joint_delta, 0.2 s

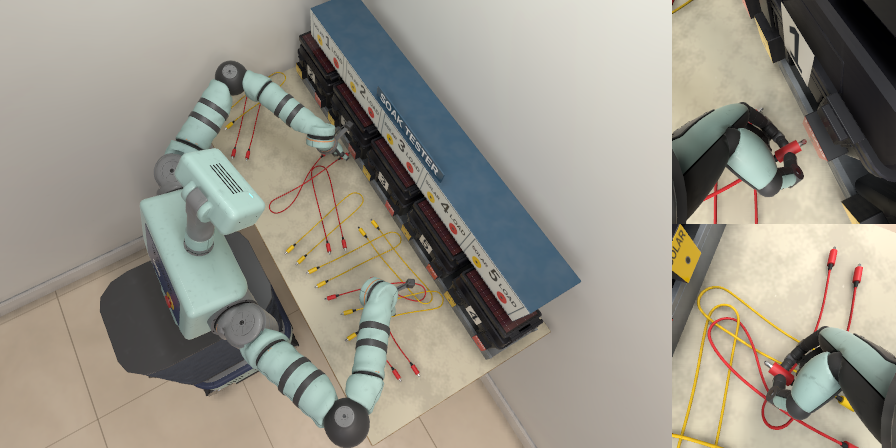R joints 119 100 -101 129 -113 81 -32, 498 -293 59, 45 53 -72, -22 -71 -67, 1, tips 15 29 90, 15 48 91, 5 38 53. L joints 115 64 -92 107 -124 89 -28, 605 151 50, 44 -49 -75, 7 -82 57, 3, tips 15 -26 90, 16 -46 92, 6 -38 52. Torso joints 109. Base. Camera 207 -456 1265, 20 32 -93, 87 -49 2

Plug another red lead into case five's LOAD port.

R524480460481457471415499t503521485i505479483m500500501 L501500500500500501500497t502488495i503511493m500500500 B500500500
